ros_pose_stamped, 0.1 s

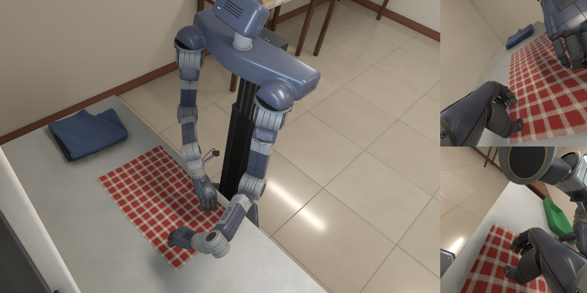R 272 146 66, 0 2 -100, 15 99 2, 35, tips 15 21 124, 21 72 126, 4 72 125, -13 73 122, -27 75 109. L 464 224 70, 0 -15 -99, -25 96 -14, 35, tips 15 -22 124, 21 -72 125, 4 -72 125, -13 -72 121, -28 -75 109. Base. Camera 873 679 1293, -51 -44 -74, -72 69 10
right_pose: {position: {x: 0.2722, y: 0.1457, z: 0.0659}, orientation: {x: -0.077, y: -0.997, z: -0.008, w: 0.001}}
right_gripper: {position: 0.0354}
right_thumb: {thumb_x: 0.0146, thumb_y: 0.0214, thumb_z: 0.1241}
right_index: {index_x: 0.0208, index_y: 0.0716, index_z: 0.1255}
right_middle: {middle_x: 0.0040, middle_y: 0.0720, middle_z: 0.1252}
right_ring: {ring_x: -0.0126, ring_y: 0.0730, ring_z: 0.1220}
right_little: {little_x: -0.0274, little_y: 0.0746, little_z: 0.1091}
left_pose: {position: {x: 0.4639, y: 0.2240, z: 0.0697}, orientation: {x: 0.125, y: -0.989, z: 0.073, w: 0.010}}
left_gripper: {position: 0.0352}
left_thumb: {thumb_x: 0.0150, thumb_y: -0.0217, thumb_z: 0.1242}
left_index: {index_x: 0.0209, index_y: -0.0722, index_z: 0.1253}
left_middle: {middle_x: 0.0041, middle_y: -0.0717, middle_z: 0.1252}
left_ring: {ring_x: -0.0127, ring_y: -0.0725, ring_z: 0.1214}
left_little: {little_x: -0.0278, little_y: -0.0750, little_z: 0.1090}
base: {forward: 0.0000, left: 0.0000, turn_left: 0.000}

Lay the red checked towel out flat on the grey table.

right_pose: {position: {x: 0.2643, y: 0.1803, z: 0.0573}, orientation: {x: -0.073, y: -0.997, z: -0.003, w: 0.000}}
right_gripper: {position: 0.0357}
right_thumb: {thumb_x: 0.0146, thumb_y: 0.0220, thumb_z: 0.1243}
right_index: {index_x: 0.0208, index_y: 0.0718, index_z: 0.1255}
right_middle: {middle_x: 0.0043, middle_y: 0.0725, middle_z: 0.1259}
right_ring: {ring_x: -0.0126, ring_y: 0.0729, ring_z: 0.1220}
right_little: {little_x: -0.0273, little_y: 0.0744, little_z: 0.1091}
left_pose: {position: {x: 0.4765, y: 0.2272, z: 0.0598}, orientation: {x: 0.113, y: -0.992, z: 0.060, w: 0.016}}
left_gripper: {position: 0.0356}
left_thumb: {thumb_x: 0.0151, thumb_y: -0.0212, thumb_z: 0.1248}
left_middle: {middle_x: 0.0040, middle_y: -0.0716, middle_z: 0.1253}
left_ring: {ring_x: -0.0127, ring_y: -0.0730, ring_z: 0.1215}
left_little: {little_x: -0.0277, little_y: -0.0748, little_z: 0.1090}
base: {forward: 0.0001, left: 0.0000, turn_left: 0.000}
